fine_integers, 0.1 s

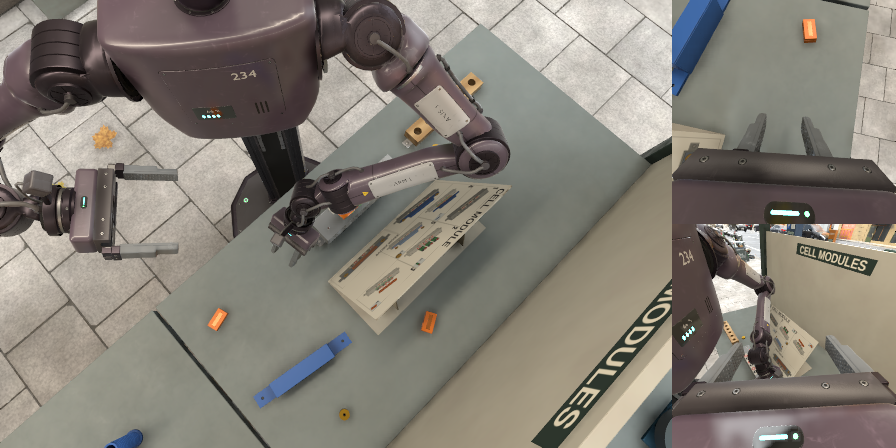R 306 -103 1369, 3 95 -32, 99 3 16, 110. L 306 15 926, 38 -37 -85, -72 -69 -2, 47. Base. Camera 515 117 1976, -25 3 -97, 13 99 0
30596,-10342,136907,-13723,-15753,-11529,11000,30636,1457,92604,26104,-11187,7679,4659,0,0,0

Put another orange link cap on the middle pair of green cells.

30623,-10375,136893,-13718,-15761,-11538,11000,33301,-3045,91738,25761,-10584,8798,4659,-1,12,-1
